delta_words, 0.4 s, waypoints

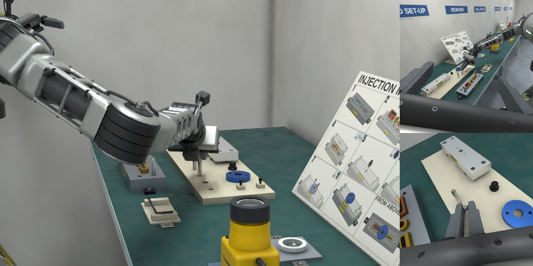R -2 403 1442, 15 58 80, 98 0 -18, 9. L -411 152 1713, 75 7 -65, -63 35 -69, 110. Base. Camera 471, 0 24 97, 100 0 0

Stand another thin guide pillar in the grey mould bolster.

R left 30 up 71 near 11 ccw 6 close 9 L right 0 B500500500
